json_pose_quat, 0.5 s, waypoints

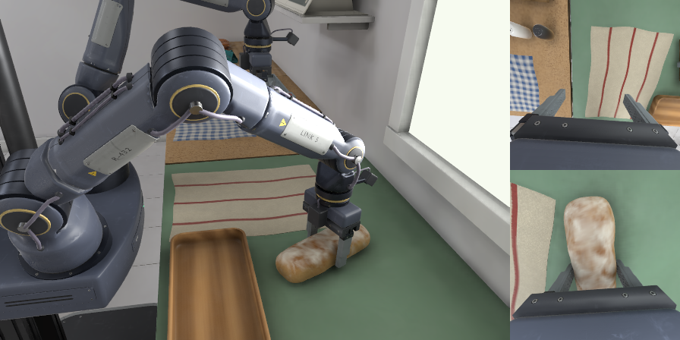R 565 -194 22, 0 0 -100, 41 -91 0, 75. L 484 173 224, 0 0 -100, 0 -100 0, 110. Base. Camera 320 -768 538, 15 86 -48, 99 -16 1
{"right": {"position": [0.565, -0.194, 0.022], "rotation": [0.002, 0.978, 0.210, -0.003], "gripper": 0.075}, "left": {"position": [0.484, 0.173, 0.224], "rotation": [0.000, -1.000, 0.000, 0.001], "gripper": 0.110}, "base": [0.000, 0.000, 0.000]}

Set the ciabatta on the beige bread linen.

{"right": {"position": [0.554, -0.161, 0.062], "rotation": [0.002, 0.962, 0.272, -0.003], "gripper": 0.072}, "left": {"position": [0.519, 0.176, 0.195], "rotation": [0.000, -0.981, 0.194, 0.002], "gripper": 0.063}}
